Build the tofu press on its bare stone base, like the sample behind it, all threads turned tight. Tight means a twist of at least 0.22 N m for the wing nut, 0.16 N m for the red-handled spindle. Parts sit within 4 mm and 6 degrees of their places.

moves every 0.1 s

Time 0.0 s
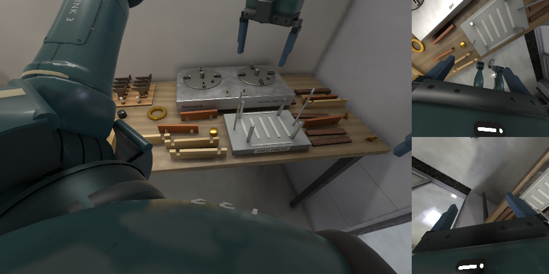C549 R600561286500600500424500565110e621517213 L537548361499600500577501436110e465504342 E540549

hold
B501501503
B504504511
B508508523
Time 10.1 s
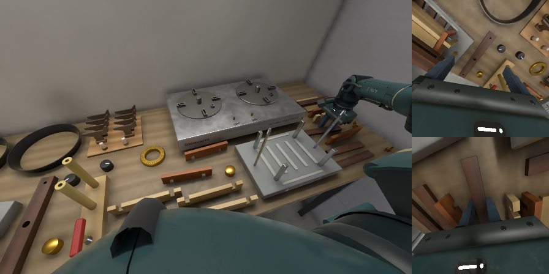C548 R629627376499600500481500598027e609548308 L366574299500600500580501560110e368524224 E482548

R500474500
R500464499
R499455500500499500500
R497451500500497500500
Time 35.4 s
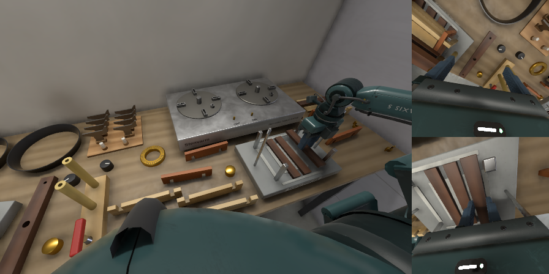C548 R588614341499600499595501531027e627540279 L366574299500600500580501560110e368524224 E482548

R500508500
R500503500
hold
hold
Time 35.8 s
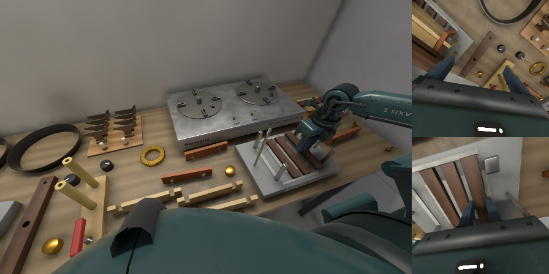C548 R588616341499600500595501531027e627540280 L366574299500600500580501560110e368524224 E482548

hold
R500500500500500499500
R500502500
R500504500
R500506500
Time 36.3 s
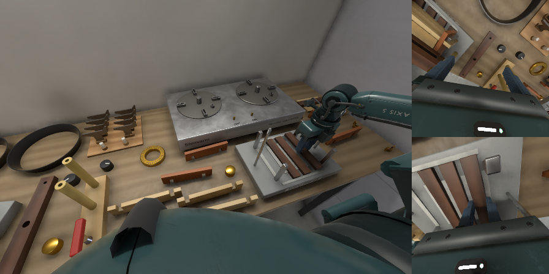C548 R588617341500600500595500531027e627540280 L366574299500600500580501560110e369524224 E482548

R500507500
R500507500
hold
hold
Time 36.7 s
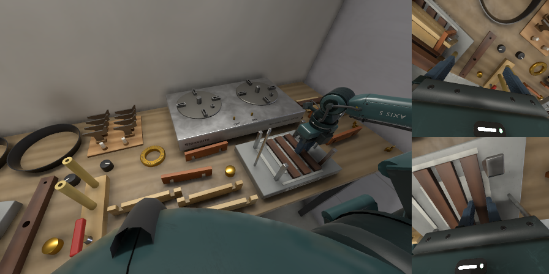C548 R588619342500600500595500531027e626540281 L366574299500600500580501560110e369524224 E482548

R500501500500500500510
R500501500500500500507
hold
hold
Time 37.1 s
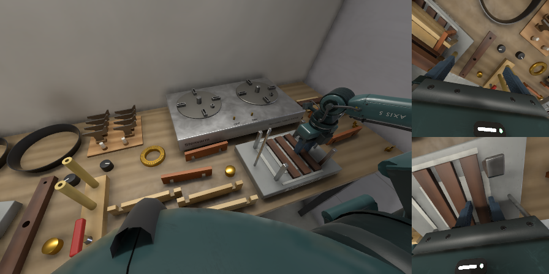C548 R588619341500600500595500531037e626540281 L366574299500600500580501560110e368524224 E482548

hold
R500495500
R500488500
R500478500
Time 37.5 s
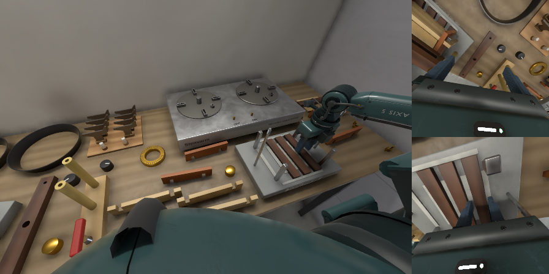C548 R588616341500600500595500531034e627540280 L366574299500600500580501560110e368524224 E482548

R500468500
R500458500
R500452501500501500503
R501454507500506500500
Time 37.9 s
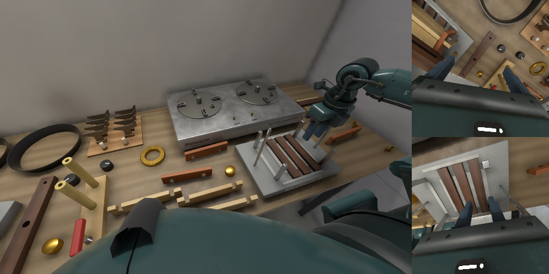C548 R588598342500600500596500529037e628539277 L366574299500600500580501560110e369524224 E482548

R502460514500512500500
R503472525500515500500
R504484534500517500500
R506496540500517500500
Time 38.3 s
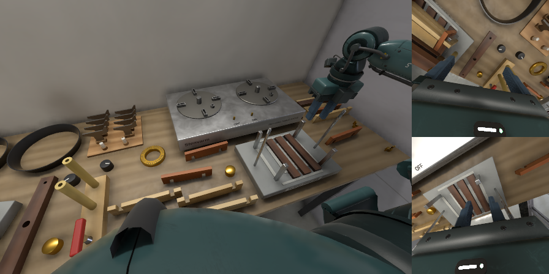C548 R590587353500600500600500507037e625538284 L366574299500600500580501560110e369524224 E482548

R506505541500517500500e485494531 Le500501500
R505509537500515500500
R504507531501513499500
R503507521500509499500
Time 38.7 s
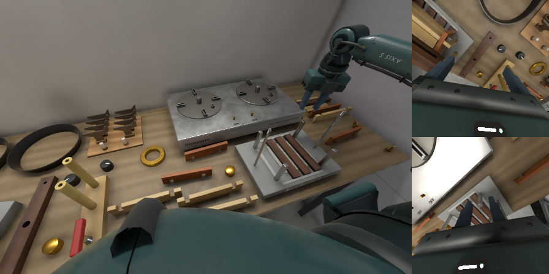C548 R592590368500600500599500486037e619537296 L367574299500600499580501560110e368524224 E482548

R502504513500506500500
R501502506
hold
hold
hold
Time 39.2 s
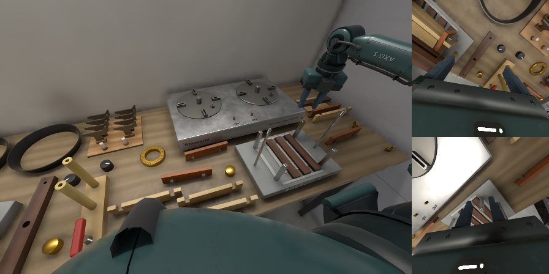C548 R592591370500600500598500482037e617536299 L366574299500600500580501560110e368524224 E482548

B499498501
B498494504
B498490507
B497486510
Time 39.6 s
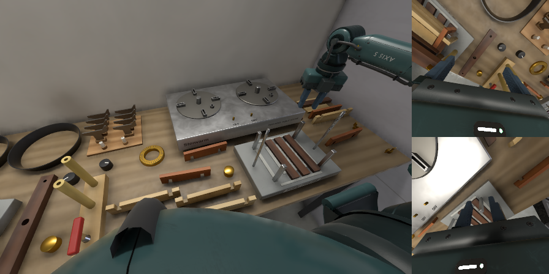C548 R592591370500600500598500482037e617536298 L366574299500600500580500560110e368524224 E482548

B496483513
B495479516
B494476518
B493473520
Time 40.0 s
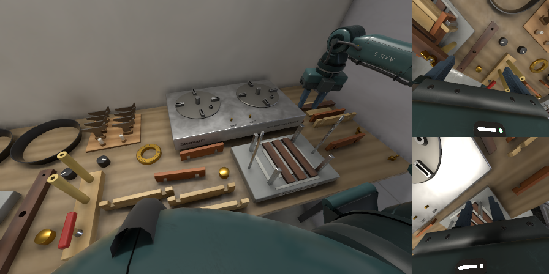C548 R592591370500600500598500482037e616536298 L367574299500600500580500560110e367524225 E482548

B493470522
B493467524
B492465526
B492463527
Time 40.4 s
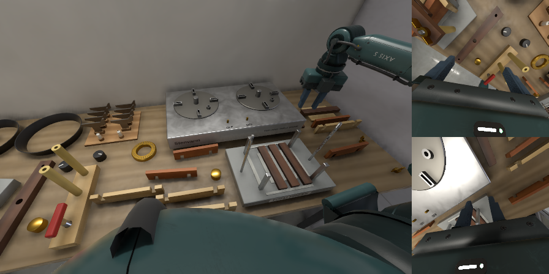C548 R592591370500600500598500482037e616536297 L366574299500600500580501560110e366524225 E482548

B491462528
B491461529
B491461529
B491461529
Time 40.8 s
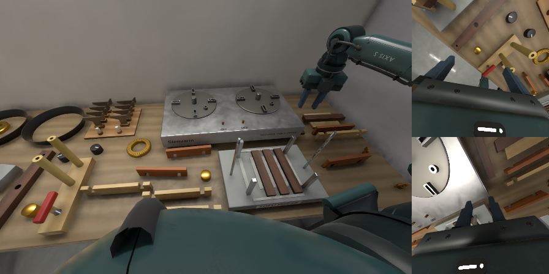C548 R592591370500600500598500482037e616536298 L366574299500600500580500560110e366524225 E482548

B491461529
B492461529
B492462528
B492464526
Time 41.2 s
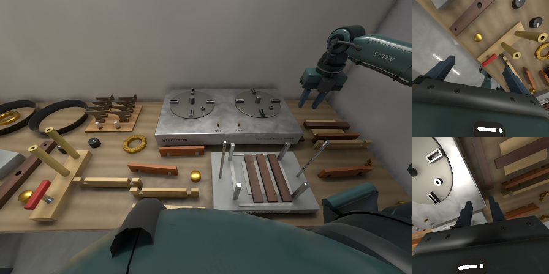C548 R592591370500600500598500482037e616536298 L366574299500600500580501560110e366524225 E482548

B492467525
B493469523
B493471522
B494474519
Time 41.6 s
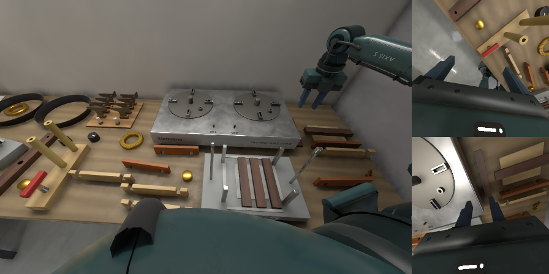C548 R592591370500600500598500482037e616536298 L366574299500600500580501560110e367524225 E482548

B495477517
B495481514
B496485512
B497489509
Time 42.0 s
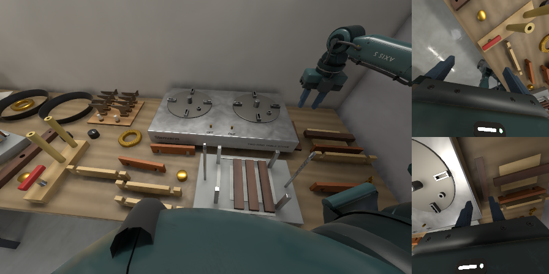C548 R592591370500600500598500482037e616536299 L366574299500600500580501560110e368524224 E482548

B498492506
hold
hold
hold
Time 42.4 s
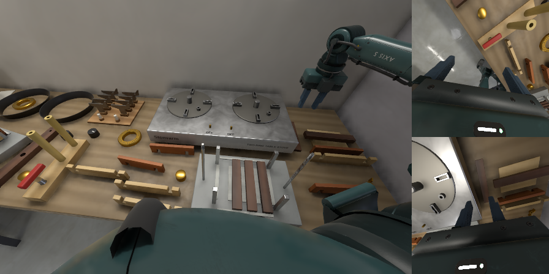C548 R592591370500600500598500482037e617536299 L366574299500600500580501560110e368524224 E482548

hold
hold
R504505500
R507512499
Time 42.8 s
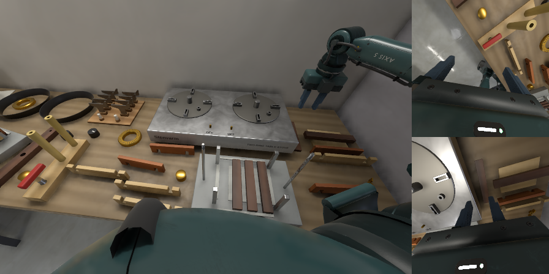C548 R593592370500600500598500482037e617537299 L366574299500600500580501560110e368524224 E482548

R508525499500501500500
R508536499
R506542499
R503541500
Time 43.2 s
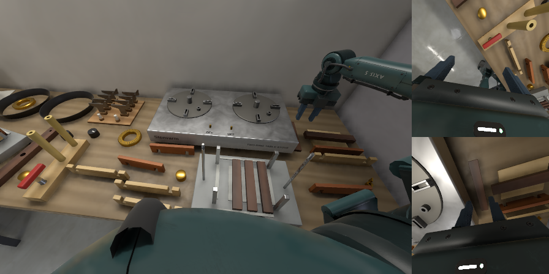C548 R596608370500600500598500481037e617539298 L366574299500600500580501560110e368524224 E482548

R500531500501500500500
R500519500
R500509500
R500504500
